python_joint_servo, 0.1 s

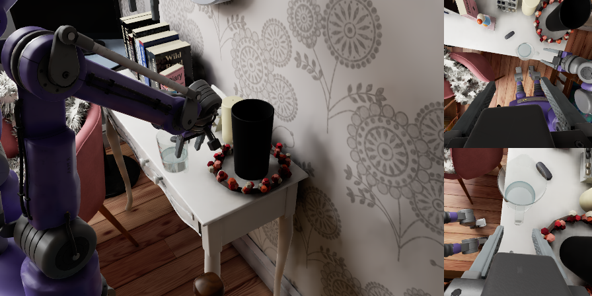R joints -2 5 123 25 76 -78, 390 -61 127, 11 43 -90, 97 -25 0, 50. L joints -14 11 47 -2 82 14, 406 78 484, 0 0 -100, 0 -100 0, 80. Torso joints 285. Camera -219 -792 852, 57 56 -61, 69 -73 -3
right.servo_j([-0.036, 0.093, 2.151, 0.444, 1.321, -1.369])
right.gripper.move(0.050)
left.servo_j([-0.250, 0.191, 0.829, -0.034, 1.438, 0.253])
left.gripper.move(0.080)
torso.move(0.285)

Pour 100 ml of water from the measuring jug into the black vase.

right.servo_j([-0.063, 0.156, 2.231, 0.438, 1.310, -1.343])
